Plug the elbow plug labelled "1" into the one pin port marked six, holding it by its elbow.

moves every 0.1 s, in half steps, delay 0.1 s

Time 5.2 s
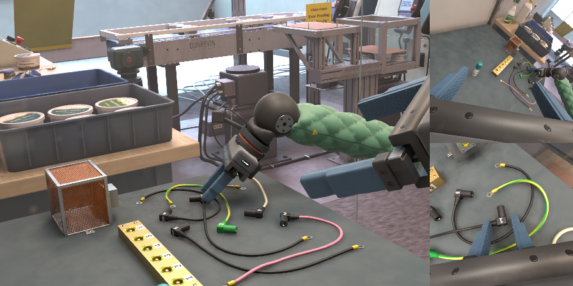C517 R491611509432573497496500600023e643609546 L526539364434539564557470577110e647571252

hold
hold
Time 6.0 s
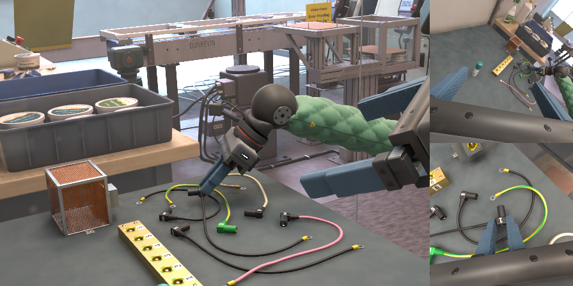C517 R490605508435576498487491599018e639604548 L526539364434539564557470577110e647571252

R486464482536464480500e437432502
R485468480536464480500e436434492
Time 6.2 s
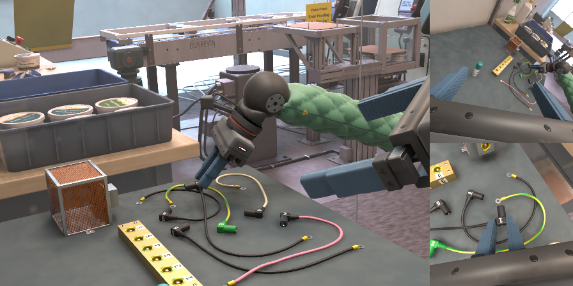C517 R489601506441581500472479594018e633596549 L526539364434539564557470577110e647571252

R482470475538464481500e436432485
R480472472538462479500e435430479
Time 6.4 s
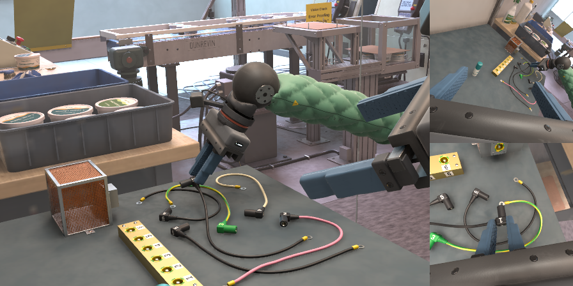C517 R486598503447584504458469586018e626589548 L526539364434539564557470577110e647571252

R479476470538462479500
R477480469538462481500
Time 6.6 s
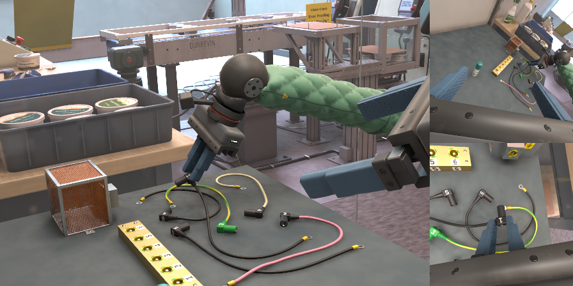C517 R484595499453588510444462573018e620582546 L526539364434539564557470577110e647571252

R477484469536464480500
R478486465536464480500
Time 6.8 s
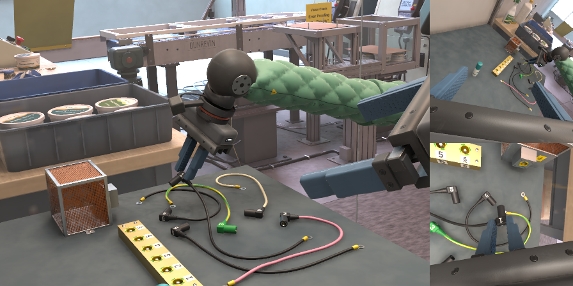C517 R481594496457589516432457559018e614575543 L526539364434539564557470577110e647571252

R478488465538464481500e445420465
R478490465538464481500e448420462
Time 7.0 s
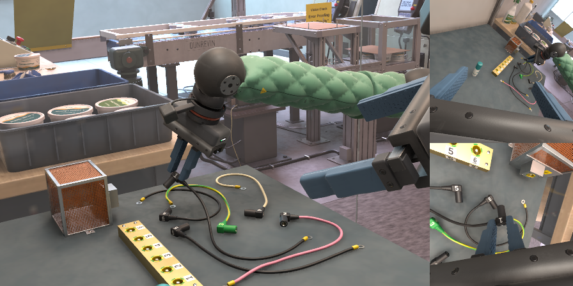C517 R478593492461589523421455542018e608567539 L526539364434539564557470577110e647571252

R477490469536464482500
R476494465536462480500
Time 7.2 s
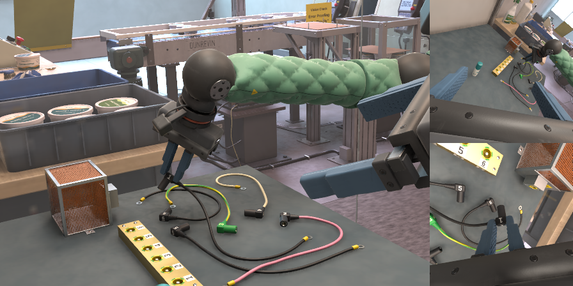C517 R475591488464588530414456525018e604560535 L526539364434539564557470577110e647571252

R476496467536464480500
R477498463538462481500e458434438
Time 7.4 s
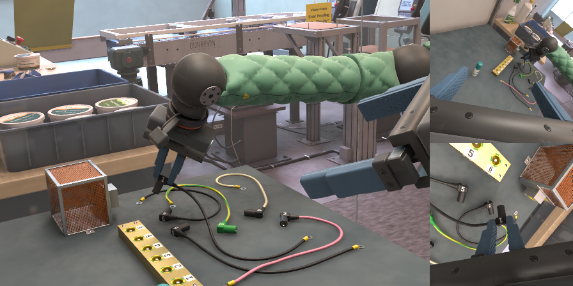C517 R472591485466586538408461507018e599555529 L526539364434539564557470577110e647571252

R478500465537464483500e464438439
R476498467536464482500
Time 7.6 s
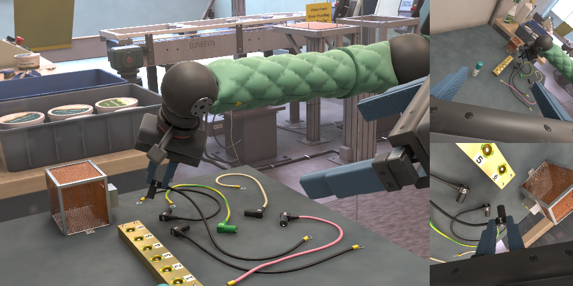C517 R470591481466582545406467488018e596547523 L526539364434539564557470577110e647571252

R477506467536464480500
R476508465538462481500
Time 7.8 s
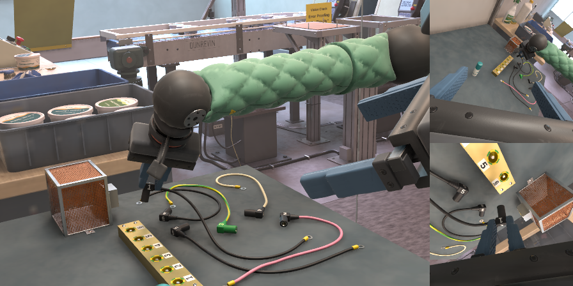C517 R467592477465578551407477472018e593544517 L526539364434539564557470577110e647571252

R478512465538462481500
R479512468536464482500e482472427
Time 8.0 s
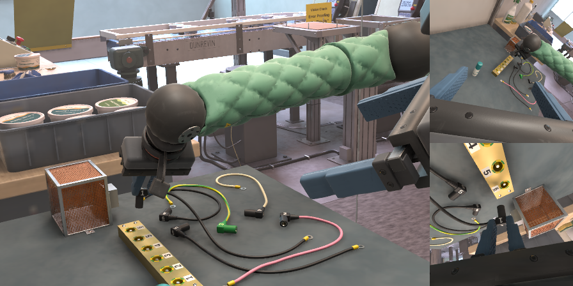C517 R464593473463573557410489457018e591542509 L526539364434539564557470577110e646571252

R484520475526474486500e486480432
R486522482514486493500
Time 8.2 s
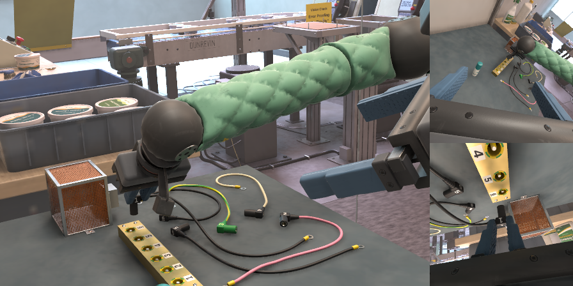C517 R462595470461569561415499447018e589539504 L526539364434539564557470577110e646571252

R495518488505494497500
hold
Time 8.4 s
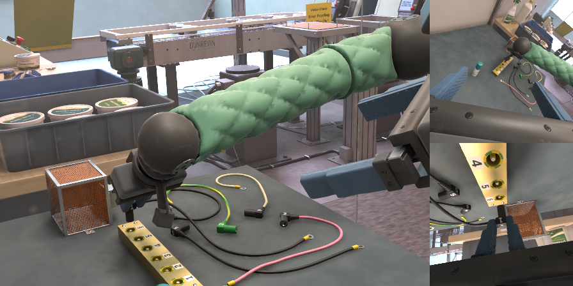C517 R461597469461568562417502445018e589540500 L526539364434539564557470577110e646571252

hold
hold
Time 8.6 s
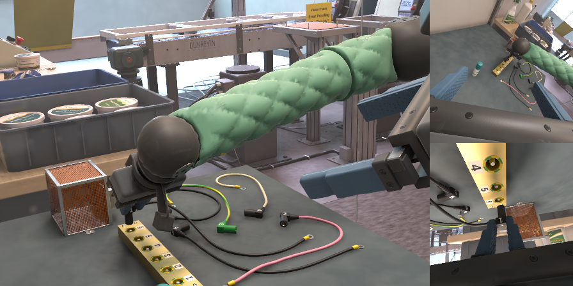C517 R461597469460568562417502445018e589540501 L526539364434539564557470577110e646571252

R504500501
hold
hold
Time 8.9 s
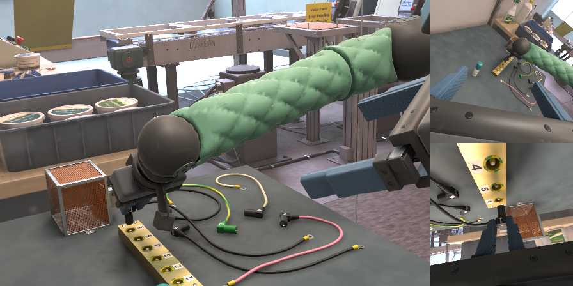C517 R461597469460568562417502445018e589540500 L526539364434539564557470577110e647571252

hold
R505508503
R505516503501500498500
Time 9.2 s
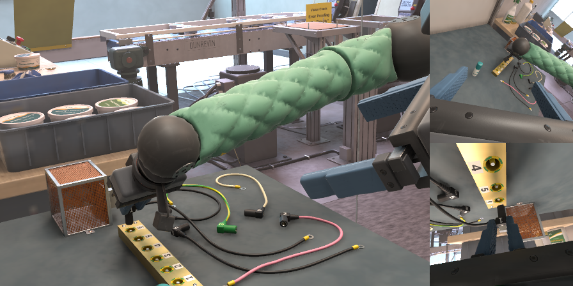C517 R461597469460568562417501445018e589540501 L526539364434539564557470577110e647571252

R503516503
R502510501
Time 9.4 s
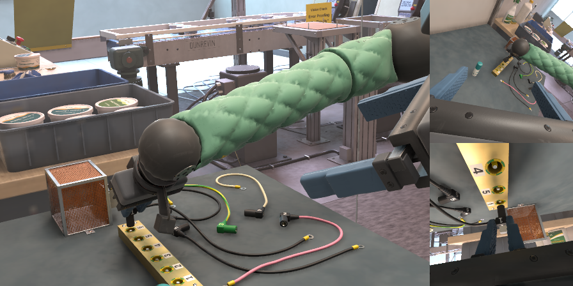C517 R461599469461568562417502445018e589541500 L526539364434539564557470577110e646571252

R503506503
R503508503
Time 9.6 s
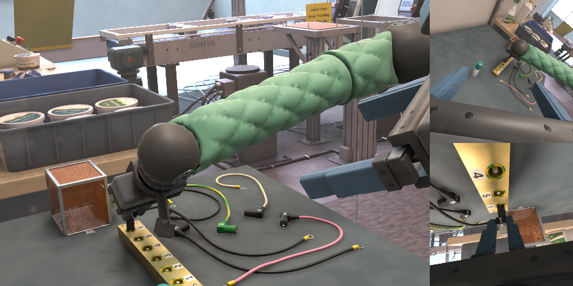C517 R461600469461568562417502445018e589541500 L526539364434539564557470577110e646571252

R503508503
R504508501
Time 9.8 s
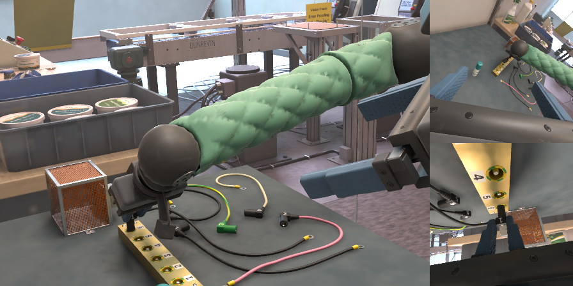C517 R461601469461568562417502445018e589542499 L526539364434539564557470577110e646571252

R504506501
hold
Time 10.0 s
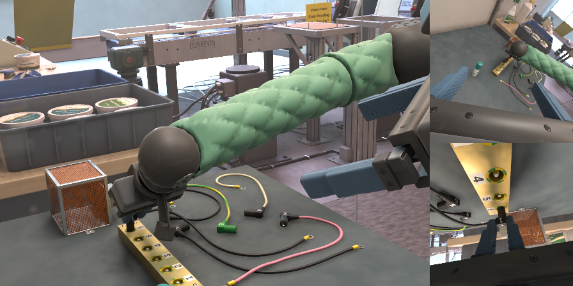C517 R461602469461568562417502445018e589542499 L526539364434539564557470577110e647571252

hold
R504508501
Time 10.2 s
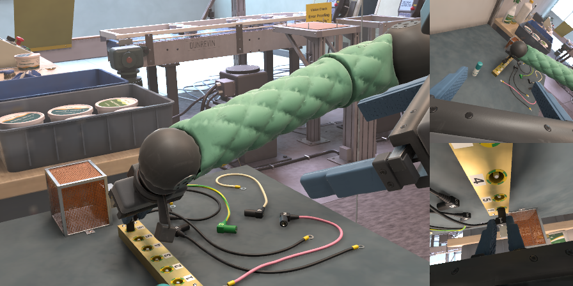C517 R461602469461568562417502445018e589542499 L526539364434539564557470577110e647571252

R504516499
R504520499
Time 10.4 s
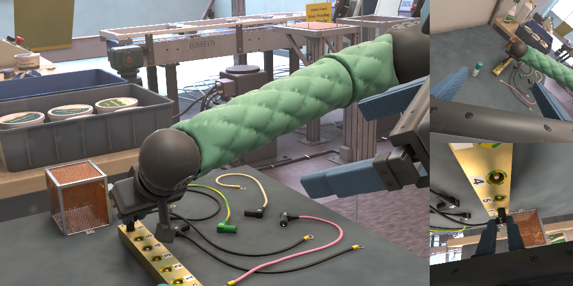C517 R461603469461568562417502445018e589543499 L526539364434539564557470577110e647571252

R504518501
R503520503
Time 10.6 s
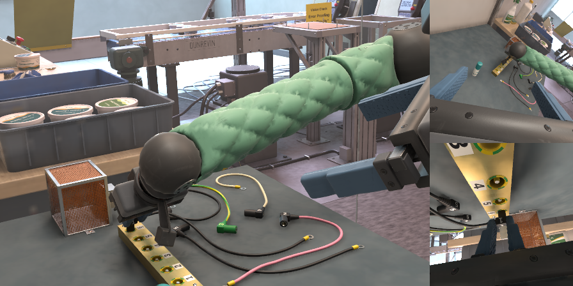C517 R461603469460567563417502445018e589543498 L526539364434539564557470577110e646571252

R503524503
R503526503
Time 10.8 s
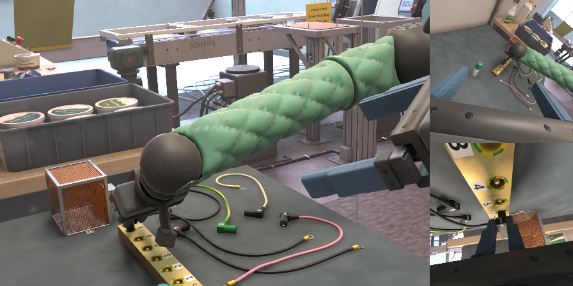C517 R461603469460567563417502445018e589543498 L526539364434539564557470577110e646571252

R503526503
hold
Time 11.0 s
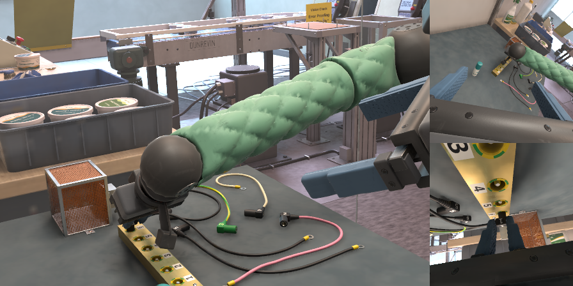C517 R461604469460567563417502445018e589543498 L526539364434539564557470577110e646571252

hold
hold
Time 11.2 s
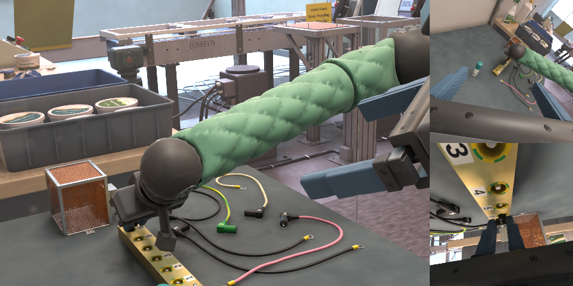C517 R461605469460567563417502445018e590544498 L526539364434539564557470577110e646571252

R504510501
R504506501
R504502501
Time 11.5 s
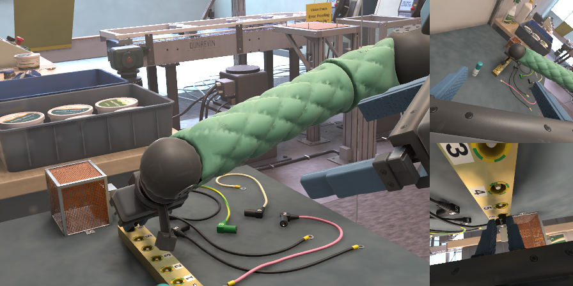C517 R461605469461567563417502445018e590544498 L526539364434539564557470577110e646571252

R504498501
hold
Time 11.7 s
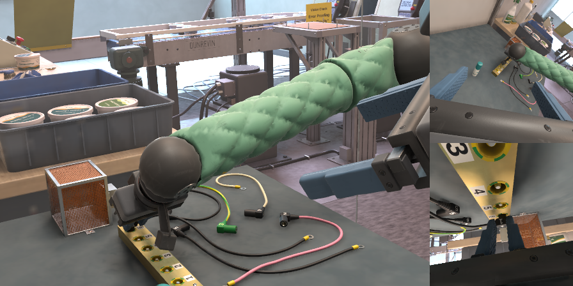C517 R461605469461568562417503445018e590543498 L526539364434539564557470577110e646571252

hold
R504498501500500500518
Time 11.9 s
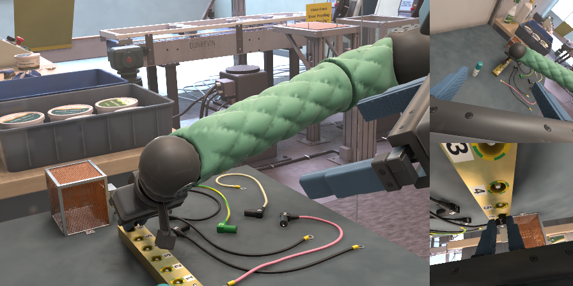C517 R461605469461568562417503445018e590543498 L526539364434539564557470577110e646571252

hold
hold
hold
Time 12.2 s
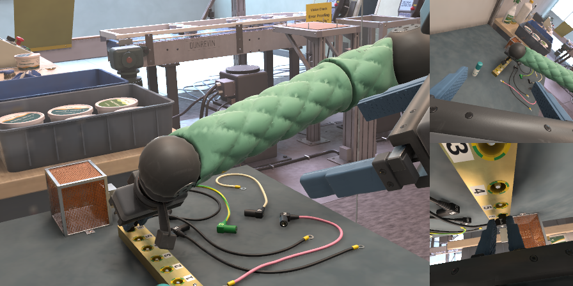C517 R461605469461568562417503445032e590543498 L526539364434539564557470577110e647571252

R504500501
hold
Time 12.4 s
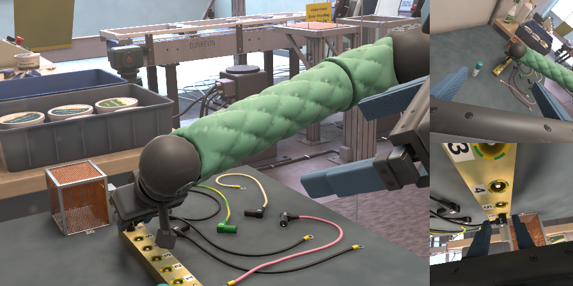C517 R461604469461568562417503445036e590543498 L526539364434539564557470577110e647571252

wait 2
R510480492
R518460480
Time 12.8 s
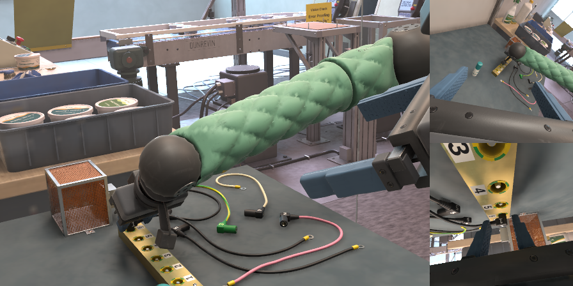C517 R461604469461568562417503445036e589542499 L526539364434539564557470577110e646571252

R525440467
R528432462
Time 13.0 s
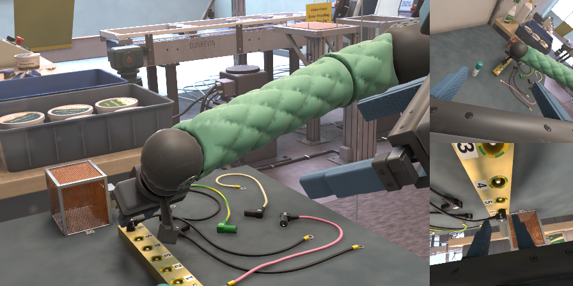C517 R463599466461568562417503445036e589539501 L526539364434539564557470577110e647571252

R529424458
R529430458500500500500e496476491
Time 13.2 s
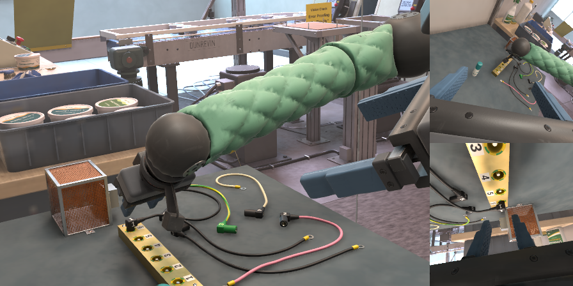C517 R466591461461568562417503445036e589535502 L526539364434539564557470577110e647571252

R526440465
R519458476
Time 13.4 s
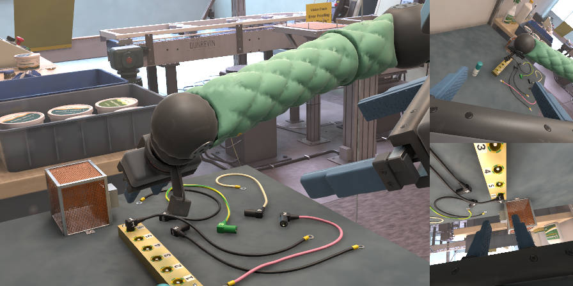C517 R469584457461568562417502444036e588533502 L526539364434539564557470577110e646571252

R509478490
hold
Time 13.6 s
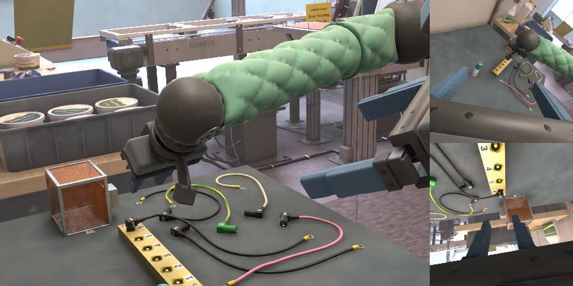C517 R470580454461568562417502445036e588531502 L526539364434539564557470577110e646571252

R504500501
R504500501
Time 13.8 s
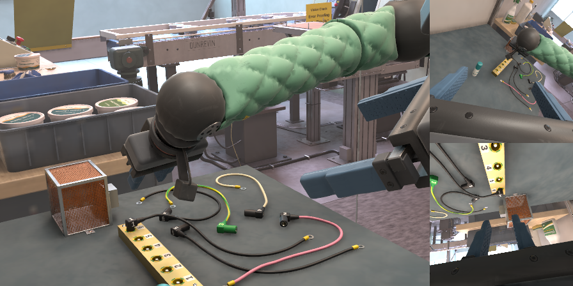C517 R470580454461568562417503445036e588531502 L526539364434539564557470577110e646571252

hold
hold
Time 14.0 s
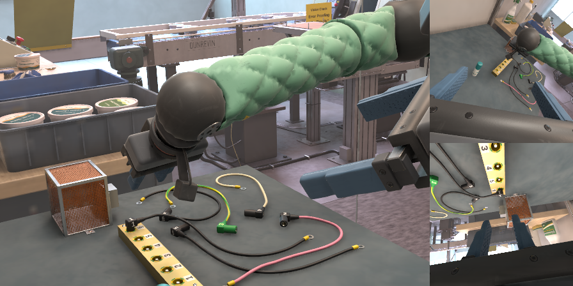C517 R470579454461568562417503445036e588531502 L526539364434539564557470577110e646571252

hold
hold
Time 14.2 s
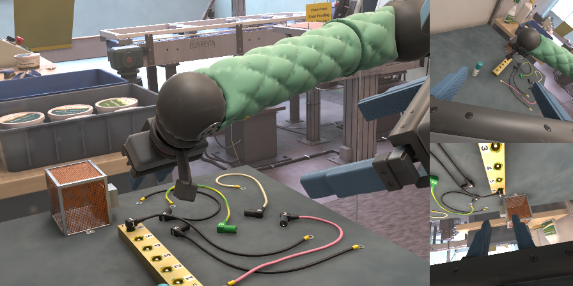C517 R470579454461568562417503445036e588531502 L526539364434539564557470577110e646571252

hold
hold
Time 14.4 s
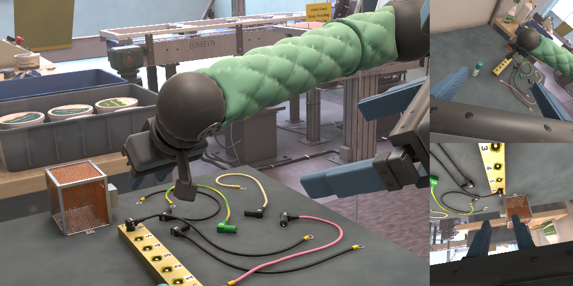C517 R470580454461568562417503445036e588531502 L526539364434539564557470577110e646571252

done
